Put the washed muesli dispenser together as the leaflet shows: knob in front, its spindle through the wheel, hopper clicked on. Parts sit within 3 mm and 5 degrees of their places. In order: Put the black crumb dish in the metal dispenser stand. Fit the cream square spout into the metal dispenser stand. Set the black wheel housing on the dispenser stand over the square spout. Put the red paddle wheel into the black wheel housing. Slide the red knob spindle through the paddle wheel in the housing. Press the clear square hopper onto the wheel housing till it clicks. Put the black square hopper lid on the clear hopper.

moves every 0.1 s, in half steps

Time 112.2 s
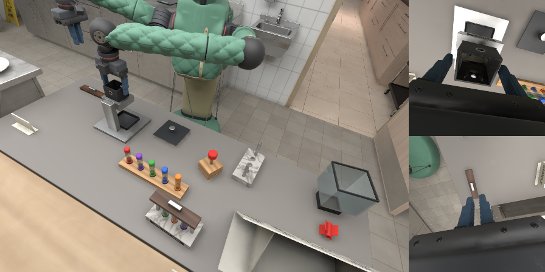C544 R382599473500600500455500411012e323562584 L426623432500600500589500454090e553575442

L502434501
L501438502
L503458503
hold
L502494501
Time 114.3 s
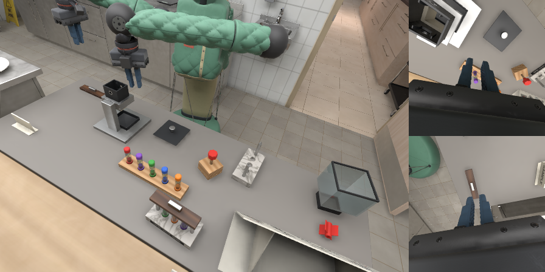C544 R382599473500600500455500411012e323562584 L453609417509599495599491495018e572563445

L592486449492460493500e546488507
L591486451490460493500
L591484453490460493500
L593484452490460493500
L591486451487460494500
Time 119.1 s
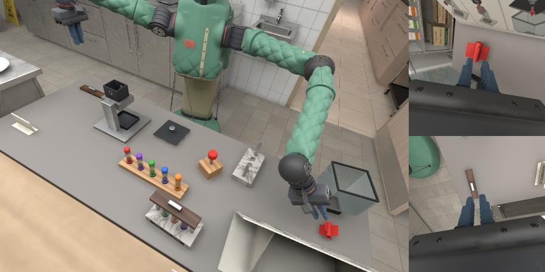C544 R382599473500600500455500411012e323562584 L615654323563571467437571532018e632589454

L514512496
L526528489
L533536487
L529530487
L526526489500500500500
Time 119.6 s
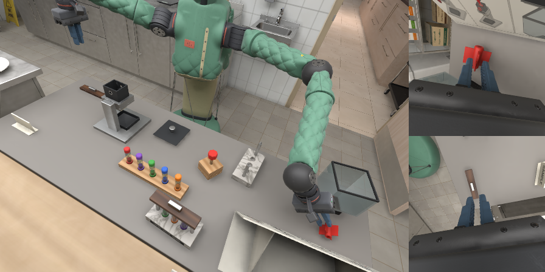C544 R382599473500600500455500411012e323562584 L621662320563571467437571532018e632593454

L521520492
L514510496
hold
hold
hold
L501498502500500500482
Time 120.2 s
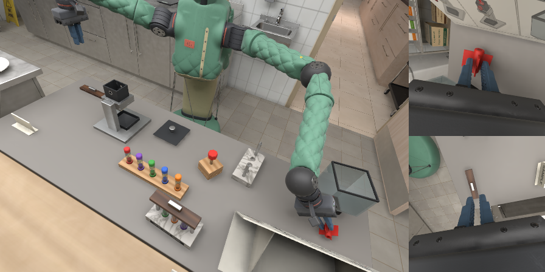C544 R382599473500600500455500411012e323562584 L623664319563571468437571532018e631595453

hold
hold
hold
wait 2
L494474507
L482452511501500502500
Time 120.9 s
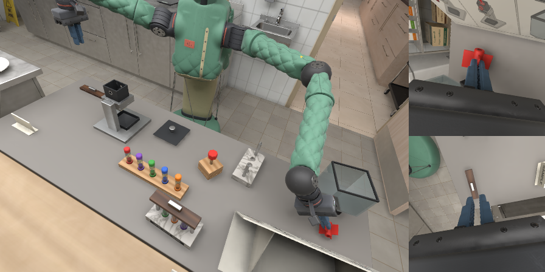C544 R382599473500600500455500411012e323562584 L622661319563571468437571532002e631594453

L455436525503500505500
L431438536504500507500e486468498
L412438545504500509500
L407442548505498510500
L400446552507498510500
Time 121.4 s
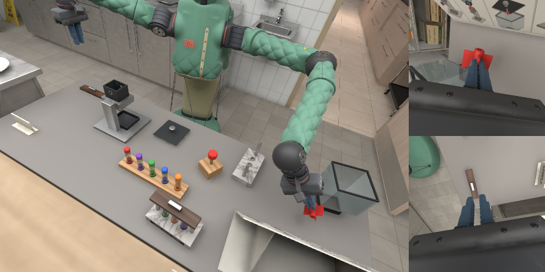C544 R382599473500600500455500411012e323562584 L603647329558576470432565534002e633585455

L400446552507500510500
L402446551505500512500
L402444551505500512500
L400444552507500510500
L400444550507500510500e460474486
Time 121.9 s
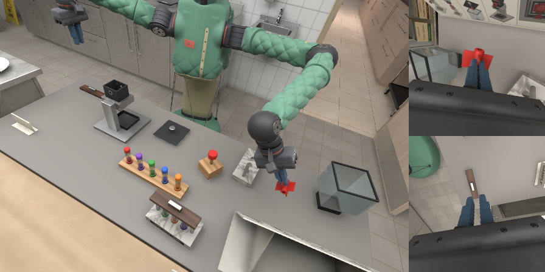C544 R382599473500600500455500411012e323562584 L578633341551582474427557538002e630578455

L400444550507498512500
L400444550505498512500
L400446552505500510500
L401448553505500510500
L401450553507500512500
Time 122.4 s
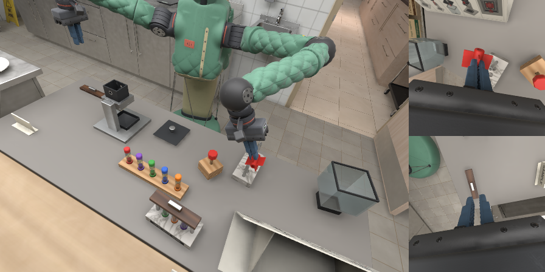C544 R382599473500600500455500411012e323562584 L552620354543588478422548540002e622571454

L403454553507500512500e451482484
L400458557505500510500
L400462558505500510500
L401470561505500512500
L401476561507500512500
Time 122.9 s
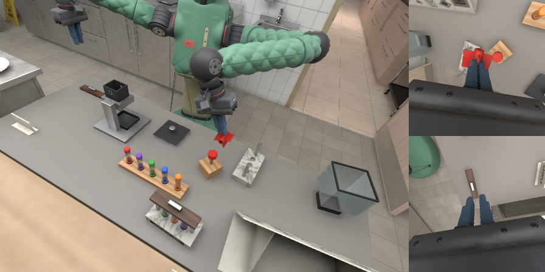C544 R381599473500600500455500411012e323562584 L526611369534592482418538542002e613566451

L398482566507500512500e437478486
L400488567507500510500e437462494
L401492569505500510500e440476491
L403500570505500512500e446496486
L403508570505500512500
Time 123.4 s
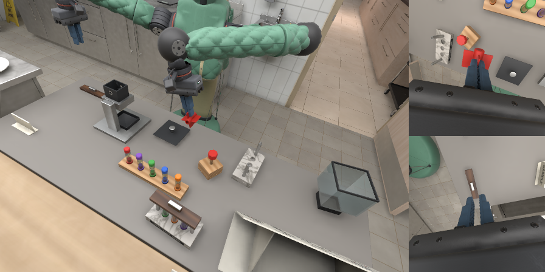C544 R381599473500600500455500411012e323562584 L499610386525596487415529544002e601560450

L403508568505500512500
L403506570505500510500
L401500569507500510500
L398496571505500512500
L397492568505500512500
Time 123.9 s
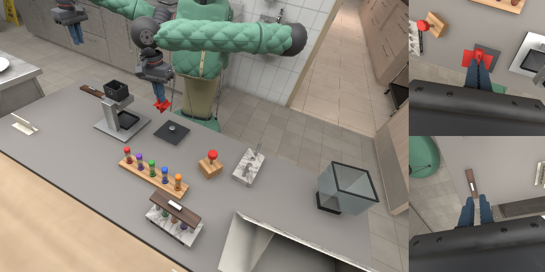C544 R381599473500600500455500411012e323562584 L473611404517598491413519545002e587561447

L400488565505500512500e424502490
L398484566507500510500
L401478563505500510500
L399476562505500512500
L399472560505500512500
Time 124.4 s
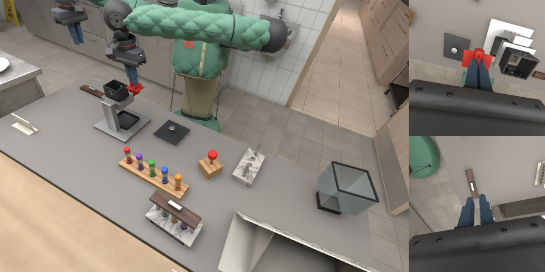C544 R382599473500600500455500411012e323562584 L446607420507600496411508545002e569559446

L402472557505500512500
L412478554505500510500
L424488547504500509500
L449506533502500507500
L469522520
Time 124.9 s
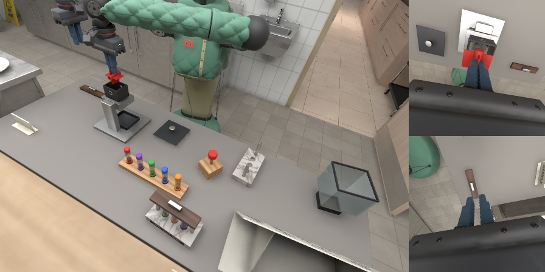C544 R381599473500600500455500411012e323562583 L427605431501600500411501546002e553559447

L489534509
L499536504e485522494
L504522501e489518495
Le488514497
L503498503
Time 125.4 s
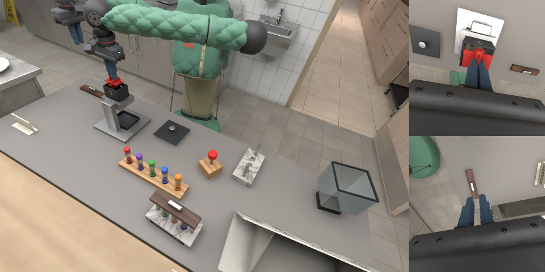C544 R382599473500600500455500411012e323561584 L426611432500600500411500546002e552562446

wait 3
L504496501
hold
L504496501
hold
hold
L503498503
L503500503
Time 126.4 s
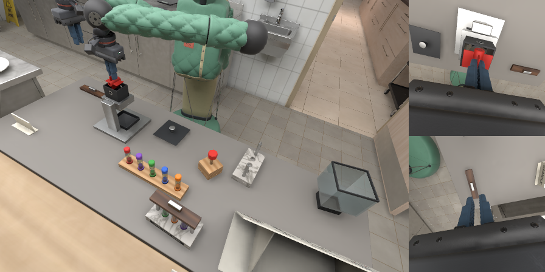C544 R382599473500600500455500411012e323561584 L426611432500600500411500546002e552562446

L503504503
L503508503
L503510503
L504508501
L502510501
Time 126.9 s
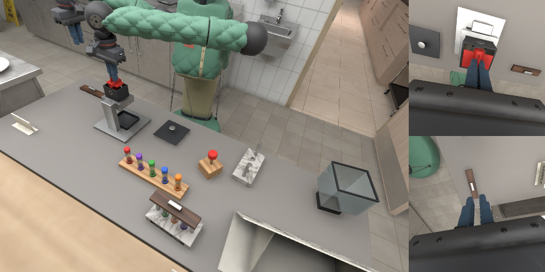C544 R382599473500600500455500411012e323561584 L426613432500600500411500546002e552563445

L502498501
L501488502
hold
hold
hold
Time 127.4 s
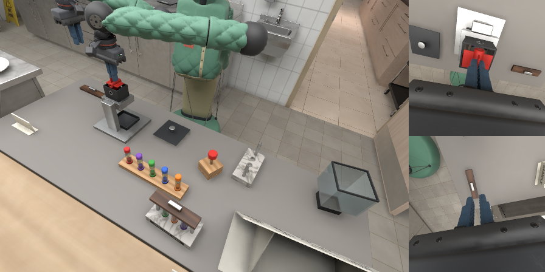C544 R382599473500600500455500411012e323562584 L426613432500600500411500546002e552563445

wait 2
L501496502498500501500
L501498502
L503500503
L504506501499500502500
L502508501
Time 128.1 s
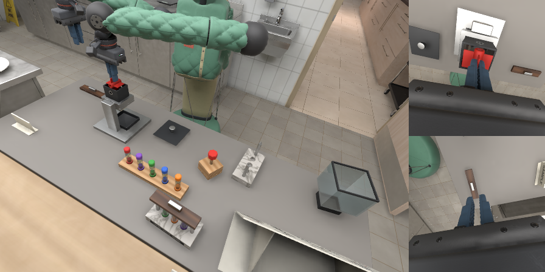C544 R382599473500600500455500411012e323561584 L426614432500600499411500546002e553563445

L502510501
L501508502
L503508503
L503508503
L503508503
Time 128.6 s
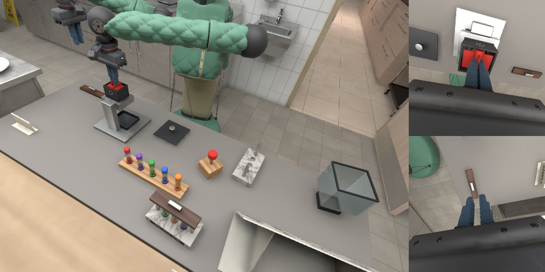C544 R382599473500600500455500411012e323562584 L426617432499600499411500546002e553565445

L501510502
L501510502
L501508502
L504508501
hold
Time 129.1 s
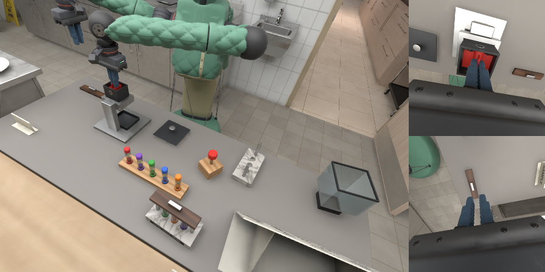C544 R382599473500600500455500411012e323561584 L426620432499600499411500546002e553567444

hold
L501498502500500500511
hold
hold
hold
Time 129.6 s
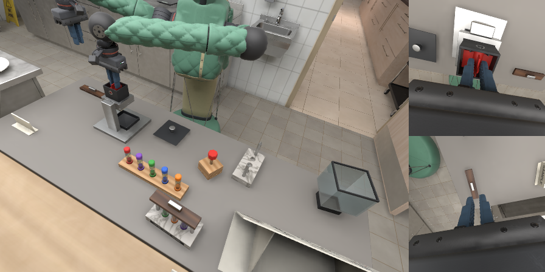C544 R382599473500600500455500411012e323562584 L426621432499600499411500546013e553567444

hold
L504478501
L504452501
L503438503
L503446505
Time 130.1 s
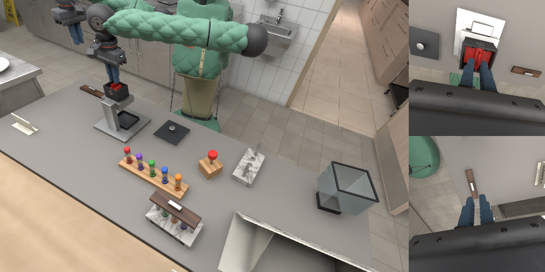C544 R382599473500600500455500411012e323561584 L426613432499600499411500546013e553563445

L501466502
L502484501
hold
hold
L529504487500504500540
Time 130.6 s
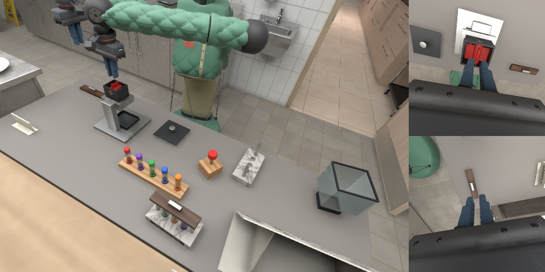C544 R382599473500600500455500411012e323561583 L426609432499600499411500546013e553562446

L558510471500508500540
L586516454500510500540
L596518449500512500538
L601520446500514500500
L600520448500514500500
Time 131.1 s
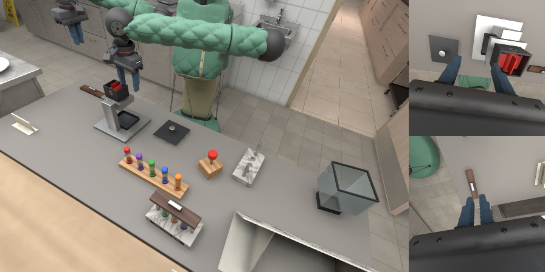C544 R382599473500600500455500411012e323561584 L446614421499600499416500554059e571567443

L601520446500514500500e576526497
L599518447500514500500
L604520443500514500500
L604520443501514498500
L602522444501514498500
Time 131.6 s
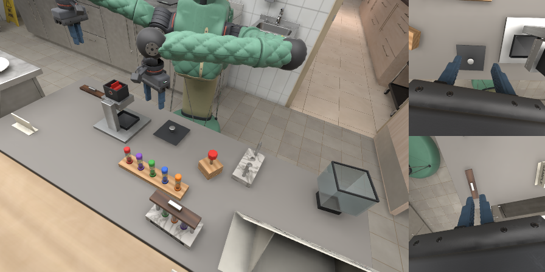C544 R382599473500600500455500411012e323562584 L471620406499600499423500564059e593573444

L603522446500512500500
L600520448500512500500e560526509
L603518446500514500500e555524510
L599520445500514500500e551524511
L602522444500514500500
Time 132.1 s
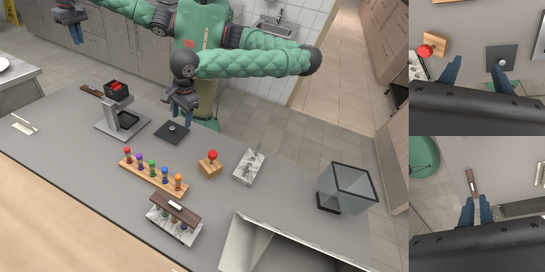C544 R382599473500600500455500411012e323562584 L497626392499600500432500573059e611578447

L602520444501512498500
L601520446501512498500
L591518451500512500500
L581516457498512499500
L561510470498508499500
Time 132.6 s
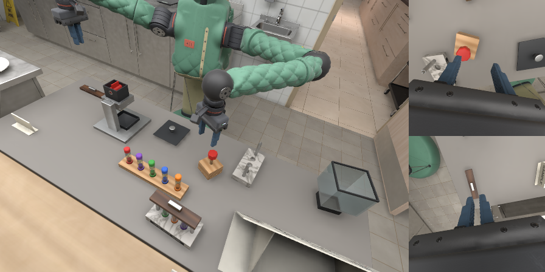C544 R382599473500600500455500411012e323562584 L520632378500600500440500580059e624584451

L543506479500506500500
L524502488
hold
hold
hold
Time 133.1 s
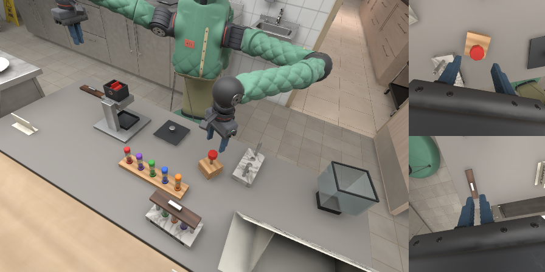C544 R382599473500600500455500411012e323562584 L526633375500600500442500582059e627585452

L503496503
L503502503
L500522500501500498500
L498546499501500496500e475516485
L498556499501500496500
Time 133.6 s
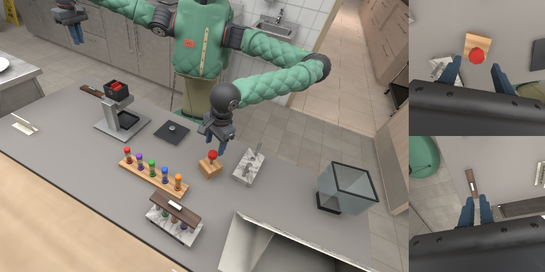C544 R382599473500600500455500411012e323562584 L526639375502600501442500582059e626587451

L502552501
L506546502
L505538504
L503522503
hold
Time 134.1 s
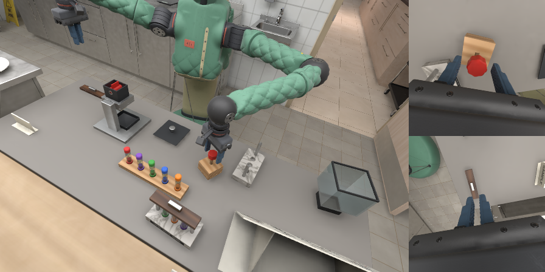C544 R382599473500600500455500411012e323562584 L526649375502600501442500582059e626591451

hold
hold
L502496501500500500460
L502498501500500500460
L501498502500500500460
L501498502500500500465
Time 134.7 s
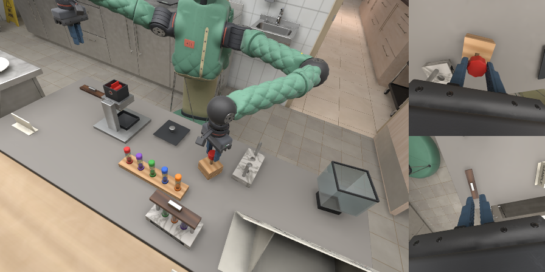C544 R382599473500600500455500411012e323562584 L526649375502600501442501582034e626591451

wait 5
L502500501
hold
hold
L501474502
L501448502
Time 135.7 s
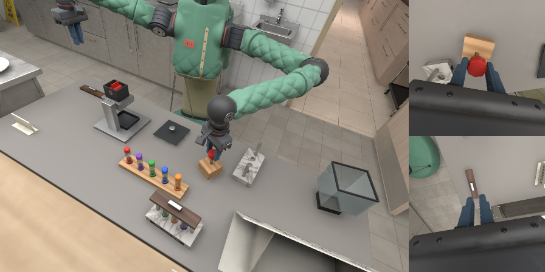C544 R382599473500600500455500411012e323562584 L526646375502600501442500582034e626591451

L499432504
L495438509498498501500
L483454522490496505500
L469474537483494510500e510490507
L451492555475492516500
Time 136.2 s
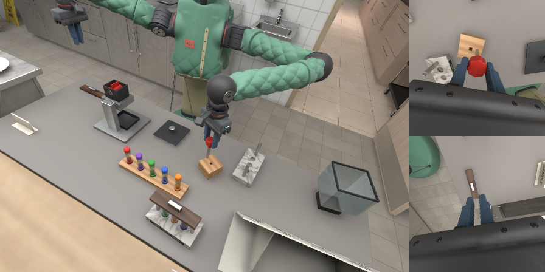C544 R382599473500600500455500411012e323562584 L521635380498600492439505579034e628586453

L436496569470490518500
L434498577469490522500
L434492579469490522500
L435482579468490524500
L434472583466490524500e505494504
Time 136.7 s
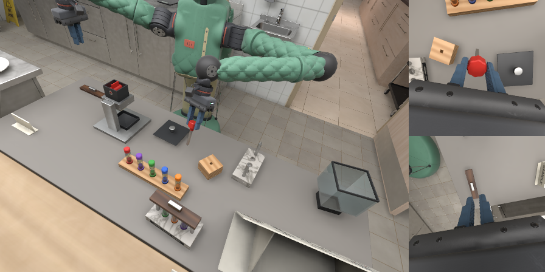C544 R382599473500600500455500411012e323562584 L504633399482591464431514571034e634586456

L438464584466490524500
L438458584468490524500
L439454582469490527500
L439454582468490526500
L439462580468492524500
